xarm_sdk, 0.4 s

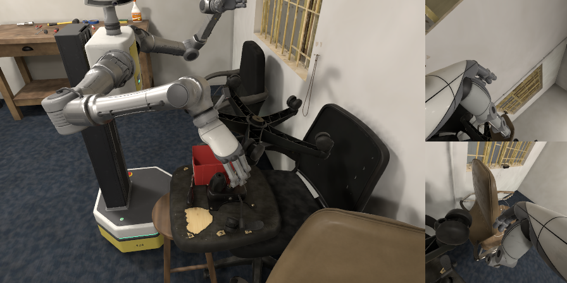R 436 -758 1065, 19 11 -97, 37 -93 -4, 60, tips 12 13 134, 25 88 135, 7 89 135, -11 89 132. L 575 39 1349, -14 -99 2, -97 14 -21, 104, tips 9 10 133, 25 -112 135, 7 -113 135, -11 -113 131. Camera 304 -1292 1545, 11 81 -58, 99 -14 0
right.set_servo_cartesian([436.1, -758.1, 1064.9, -177.9, -12.8, 21.2])
right.set_gripper_position(491)
right.move_thumb(12.4, 12.7, 133.8)
right.move_index(25.2, 88.5, 135.3)
right.move_middle(7.0, 89.0, 135.3)
right.move_ring(-11.5, 88.7, 131.8)
left.set_servo_cartesian([574.6, 39.5, 1348.9, -83.3, -77.9, 165.2])
left.set_gripper_position(850)
left.move_thumb(8.8, 9.9, 133.1)
left.move_index(24.9, -112.5, 134.8)
left.move_middle(6.5, -112.5, 135.3)
left.move_ring(-11.4, -113.2, 131.3)

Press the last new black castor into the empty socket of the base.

right.set_servo_cartesian([415.4, -754.0, 955.8, -172.2, -21.9, 7.0])
right.move_thumb(12.5, 12.2, 133.9)
right.move_index(25.2, 88.7, 135.3)
right.move_middle(7.0, 89.1, 135.4)
right.move_ring(-11.5, 88.9, 131.8)
left.set_servo_cartesian([574.5, 38.6, 1348.9, -83.2, -77.8, 165.0])
